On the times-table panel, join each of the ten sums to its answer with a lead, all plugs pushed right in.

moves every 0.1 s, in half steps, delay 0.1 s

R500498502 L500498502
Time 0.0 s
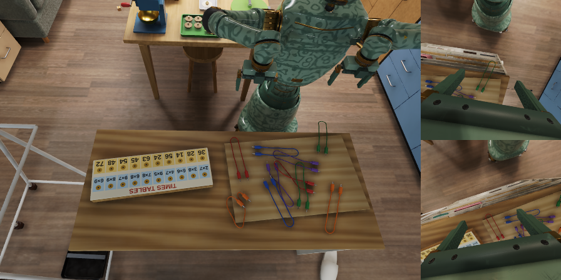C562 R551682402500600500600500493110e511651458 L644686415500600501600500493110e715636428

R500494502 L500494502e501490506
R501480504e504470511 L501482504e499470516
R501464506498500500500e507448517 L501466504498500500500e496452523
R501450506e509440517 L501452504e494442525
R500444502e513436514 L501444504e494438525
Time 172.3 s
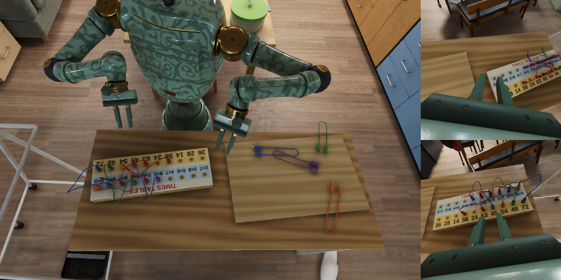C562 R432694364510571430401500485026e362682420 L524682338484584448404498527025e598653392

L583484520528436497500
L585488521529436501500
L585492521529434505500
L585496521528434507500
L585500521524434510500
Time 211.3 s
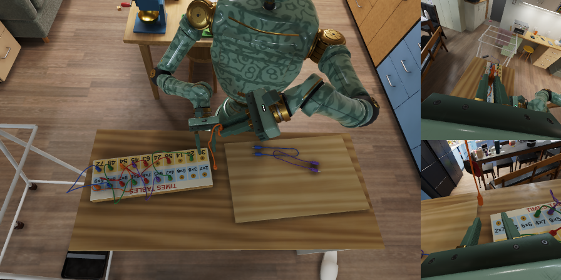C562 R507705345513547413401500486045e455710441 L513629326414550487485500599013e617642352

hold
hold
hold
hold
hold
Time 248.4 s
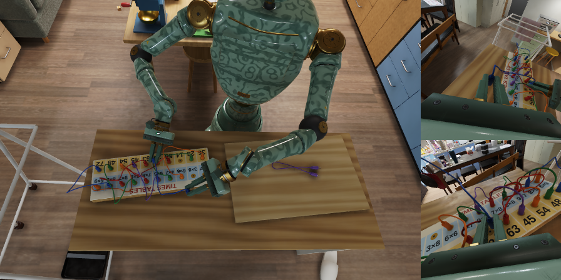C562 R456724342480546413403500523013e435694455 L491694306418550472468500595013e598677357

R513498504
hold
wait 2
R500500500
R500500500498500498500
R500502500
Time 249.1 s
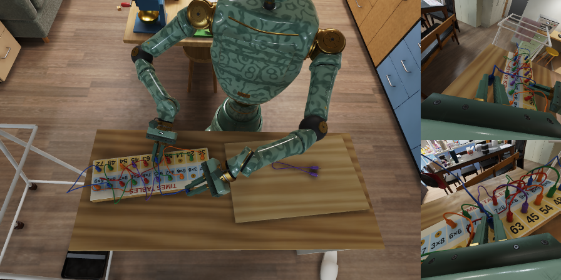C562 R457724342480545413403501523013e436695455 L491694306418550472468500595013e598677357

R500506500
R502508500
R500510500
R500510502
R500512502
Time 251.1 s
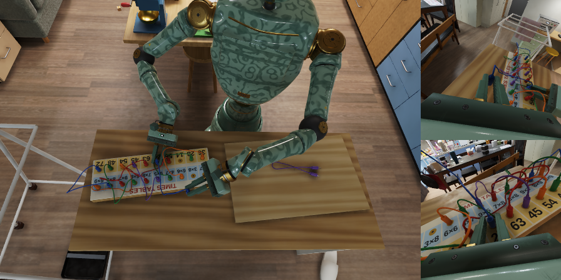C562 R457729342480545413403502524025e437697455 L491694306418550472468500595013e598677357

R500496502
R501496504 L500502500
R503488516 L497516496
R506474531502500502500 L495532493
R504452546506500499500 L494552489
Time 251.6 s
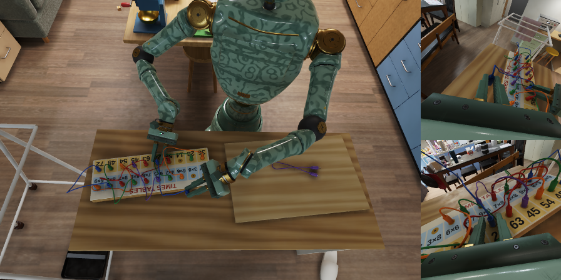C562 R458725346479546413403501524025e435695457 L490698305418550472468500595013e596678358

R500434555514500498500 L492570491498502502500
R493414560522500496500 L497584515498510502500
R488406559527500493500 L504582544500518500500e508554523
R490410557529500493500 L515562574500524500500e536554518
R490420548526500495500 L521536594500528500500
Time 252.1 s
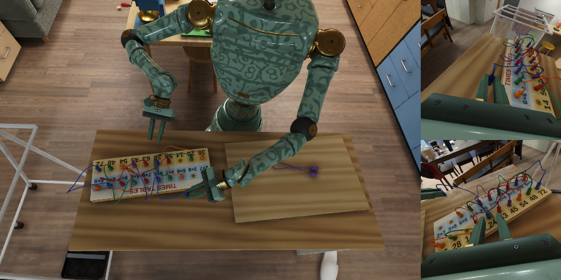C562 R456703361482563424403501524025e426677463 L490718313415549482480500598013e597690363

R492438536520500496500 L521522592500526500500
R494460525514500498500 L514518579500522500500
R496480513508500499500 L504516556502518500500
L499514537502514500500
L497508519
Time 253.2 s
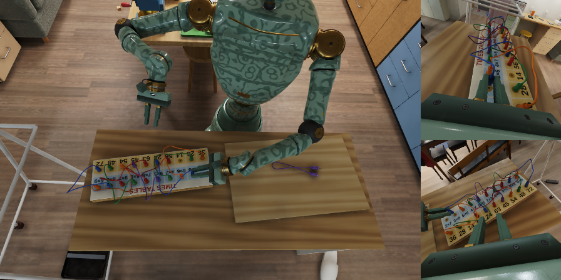C562 R455694367483571431403500524025e424670463 L493723332413549500499500600013e606696365

L503506506
L502508502
L500510500
L500510500
L500512502
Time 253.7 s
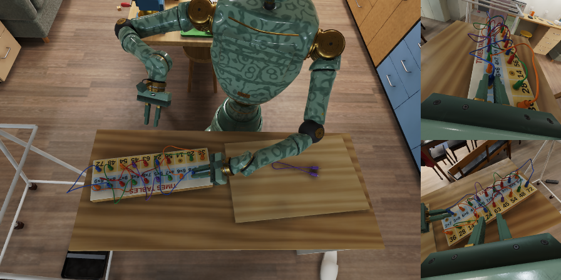C562 R455694367483571431403500524025e424670463 L494725333412548499500500600013e606697366

R500500500 L502516500
L502514500
L502514500
L502516500
L502520500
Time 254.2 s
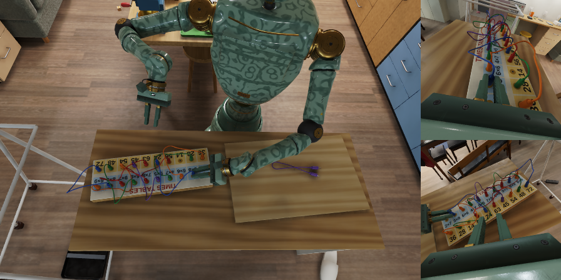C562 R455694367483571431403500524025e424670463 L494727333412547499500501600013e606699367

L502524498501500496500
L502528498
L502528500
L502530500
L502532500
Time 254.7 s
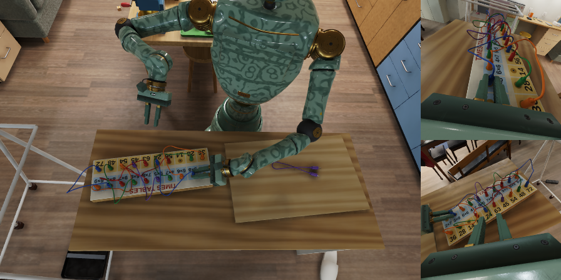C562 R455694367483571431403500524025e424670463 L494729333411546499500501600013e606700368

hold
hold
L502516500
L502504500501500492512
L502502500501500494500
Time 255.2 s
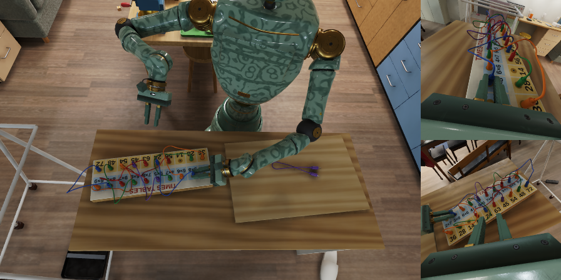C562 R455694367483571431403500524025e424670463 L494729333412547499500501600015e606699368

L500494500
hold
L502496500
L510492498
L518484501500500502500
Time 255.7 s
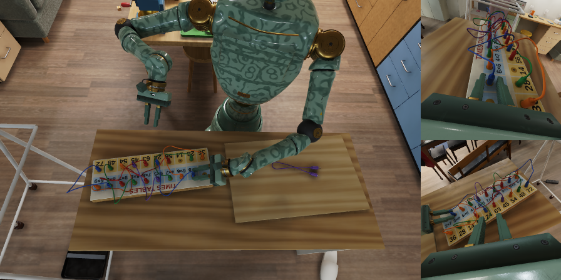C562 R455694367483571431403500524025e424670463 L494729333413549500500500600025e607698367

L525476502501500504500
L527470503501500504500
L529456503501502504500
L533438500
L543416500500500498500
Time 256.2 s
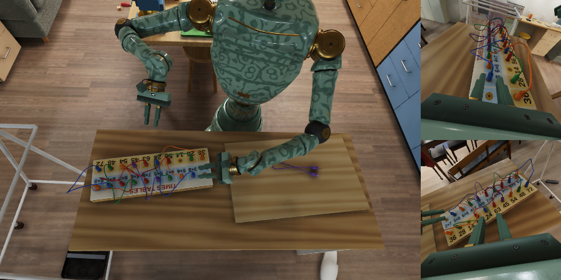C562 R455694367483571431403500524025e424670463 L502720333411546500500500600025e616696365

L558406504500500490500
L585420509499502474500
L612444512500502457500
L630466513500502445500
L641484515501504437500
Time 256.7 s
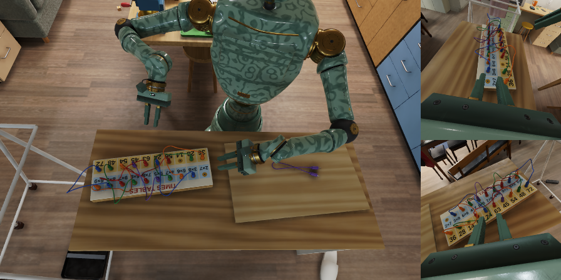C562 R455694367483571431403500523025e424670463 L525700334425566500500501600025e635675358

L645496514502504433500
R502500500 L647502516502502433500
R513498496502494500500 L649506516500502433500
R526496489506488499500 L649510516498502435500
R540496483510482498500 L651512515501502437500
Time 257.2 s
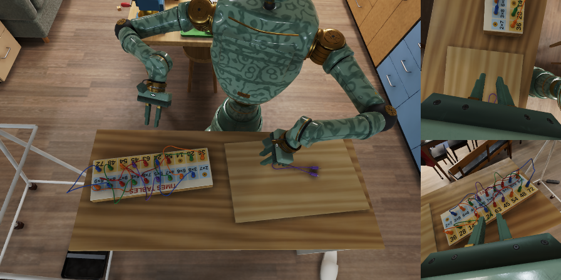C562 R457694366486572432402500520025e424671461 L565699338476597500503501600025e648653359

R551498479512476498500 L651516515501502439500
R557496476512474498500 L649520514500500443500
R559496477512474500500 L645524514498500445500
R557496478512476500500 L637528516499500449500
R551496479512478500500 L620534513500500455500
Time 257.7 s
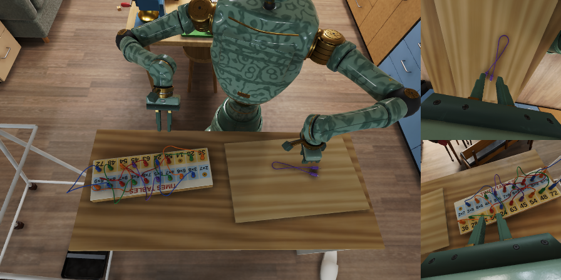C562 R471693360501579439400500498025e428672445 L605705342528596498503501600025e659645366

R540498483508482501500 L595544509501500463500
R528498489506486501500 L569554508501502473500
R515498495 L538556505499502486500
L513554502499500494500
L502546500
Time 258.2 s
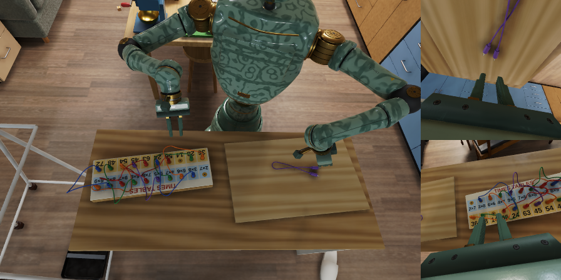C562 R480693356508583445401500485025e431672438 L624718344550587498504500600025e661649367

L500534500
L500516500
L500504502
hold
hold
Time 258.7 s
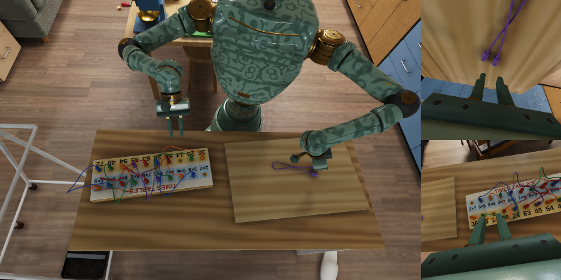C562 R479693356508583445401500486025e431672438 L624725344550587498504500600025e661651367

hold
hold
L503514504
L507532505
L509544506500498500500
L507548505
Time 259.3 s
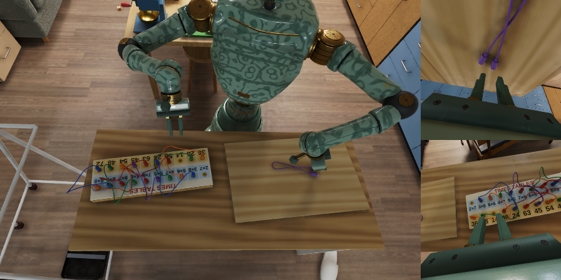C562 R479693356508583445401500486025e431672438 L625731345550587499503500600025e661654367

L503542504
L496528503
L486514502
L480506502
L486502501
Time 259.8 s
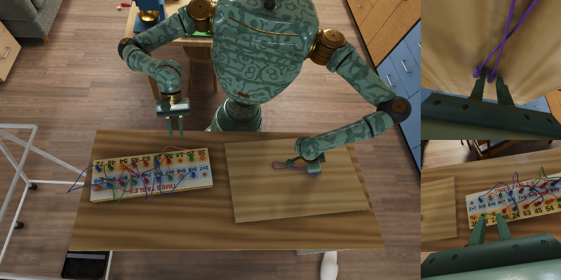C562 R479693356508583445401500486025e431672438 L623738345550586499503500600025e658658365

L496500499500500500475
hold
L500498502
hold
hold
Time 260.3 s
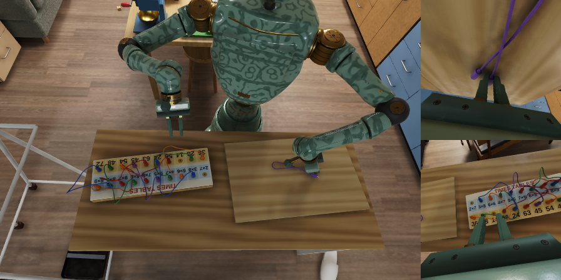C562 R479693356508583445401500486025e431672438 L622738345550586499503500600013e657658364

hold
R500500502500500500520 L500498500
L500488500
L500472500
R500498500 L500448502500500502500
L500422502501498504500
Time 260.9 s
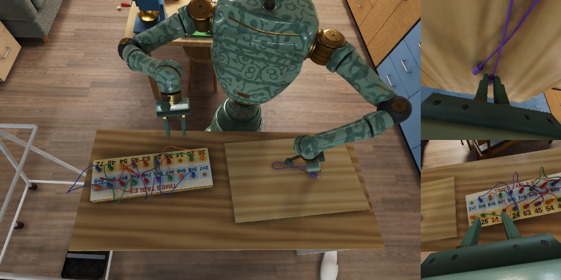C562 R479693356508583445401500486045e431672439 L622732345549587498503500600013e659655365

L500398502501496506500
L502382502500496510500
L500376502501496514500
L498374502502496520500
L492374499500498524500
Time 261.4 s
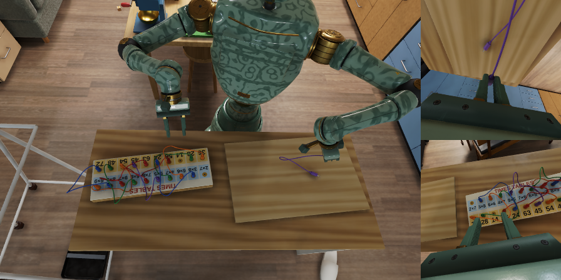C562 R479693356508583445401500486045e431672438 L622700345538593500500500600013e668641374

L483372497501498526500
L471372495501500528500
L456374494501500528500
L441372490499500531500
L430374486499500531500
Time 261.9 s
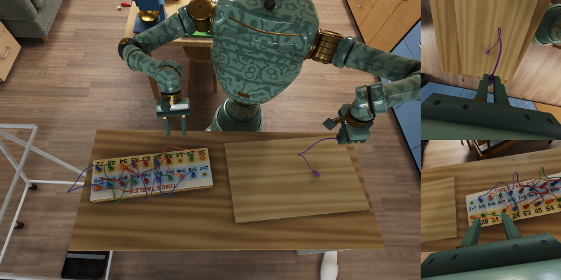C562 R479693356508583445401500486045e431672438 L612665343511599500499500600013e667630377

L416374485499500529500
L401376483499500531500e431452468
L391392481499500531500
L382410479499500531500
L378438477499500531500
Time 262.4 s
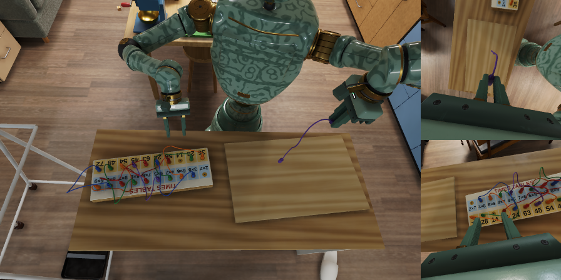C562 R479693356508583445401500486045e431672438 L585634338484599500499500600013e648617369

L378464477500500533500
L380484477500500533500
R504500499 L382496479499500531500
R515506495492500499500 L387500480499500531500
R530512488483500497500 L391500481500500533500
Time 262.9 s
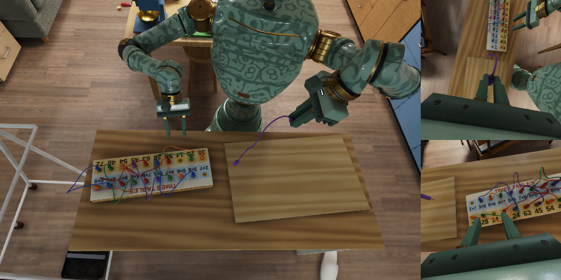C562 R481693356508581443401500486045e431673438 L553629333457590500500500600013e629621360

R546520484477500496500 L399500482500498533500
R557524479473500497500 L409502482500498533500e453548476
R563526478469498495500 L418502484500500533500
R563526476469498495500 L424502485500500533500
R561526477469500495500 L433500488500500533500
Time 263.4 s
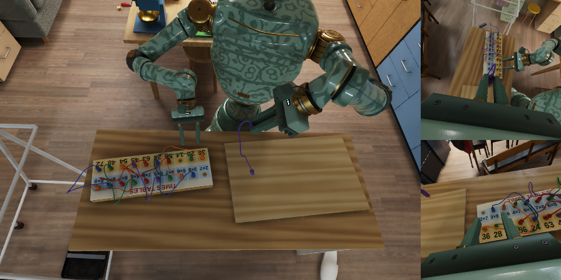C562 R496700350511564424401500485045e438688437 L529629328433574500500500600013e617632354

R559522479471500495500 L441500488499498531500
R552518484475498496500 L450500491499498529500
R537514489481500497500e530542507 L458500493499500527500
R519508494489500498500e519526507 L467500496500500522500
R506502499 L475500496501500516500
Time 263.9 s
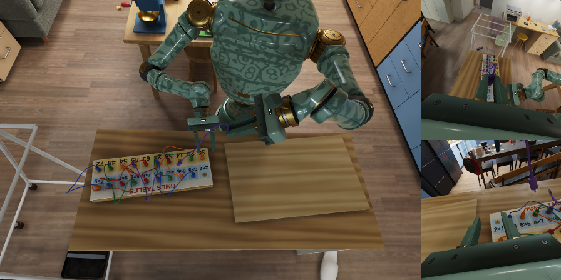C562 R507705345513548413401500485045e445699437 L516629326417556499500500600013e613642352

L483500497500500510500
L490500500499500506500
L496498501
L500498500500500502500
hold
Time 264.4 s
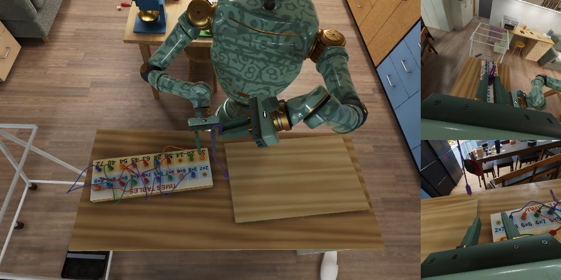C562 R507705345513547413401500485045e446700437 L513629325413550500499500600013e611646352

hold
hold
hold
hold
hold
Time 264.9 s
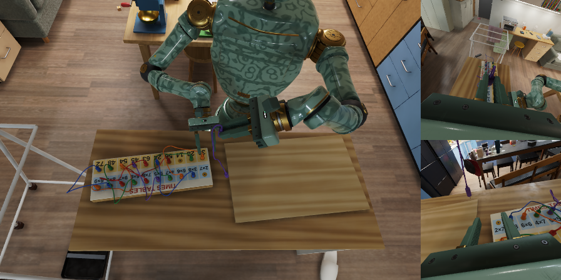C562 R507705345513547413401500485045e446700437 L513629325413550500499500600013e611646352

hold
hold
hold
hold
hold
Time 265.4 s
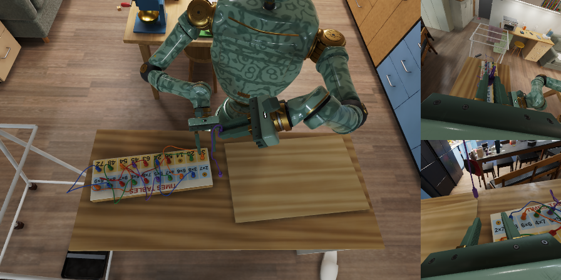C562 R507705345513547413401500485045e446700437 L513629325413550500499500600013e611646352

hold
hold
hold
hold
hold
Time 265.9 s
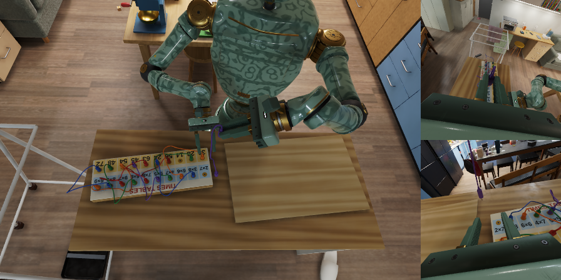C562 R507705345513547413401500485045e446700437 L513629325413550500499500600013e611646352

hold
hold
hold
hold
hold
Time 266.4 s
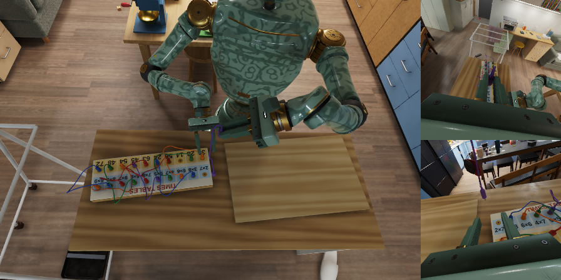C562 R507705345513547413401500485045e446700437 L513629325413550500499500600013e611646352

hold
hold
hold
hold
hold
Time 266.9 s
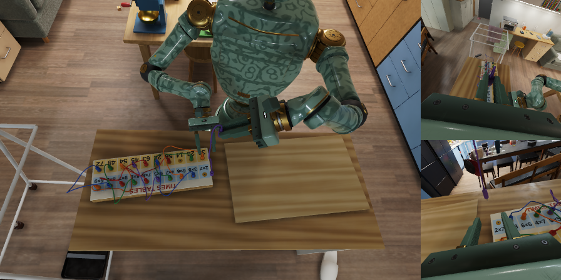C562 R507705345513547413401500485045e446700437 L513629325413550500499500600013e611646352

hold
hold
hold
hold
hold
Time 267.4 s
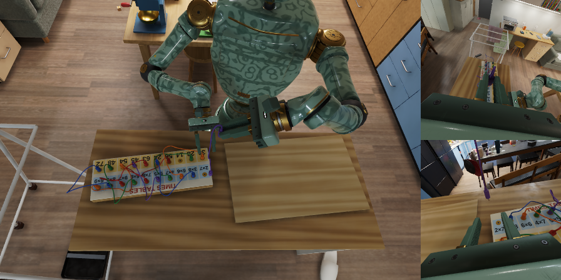C562 R507705345513547413401500485045e446700437 L513629325413550500499500600013e611646352

hold
hold
hold
hold
hold
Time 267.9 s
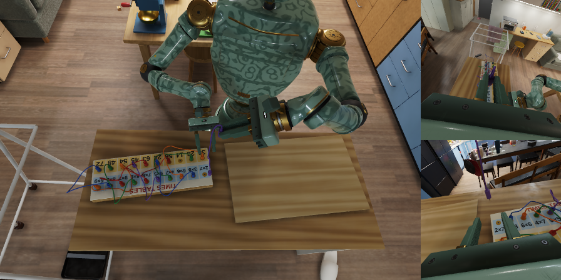C562 R507705345513547413401500485045e446700437 L513629325413550500499500600013e611646352

hold
hold
hold
R500498498
R501494486
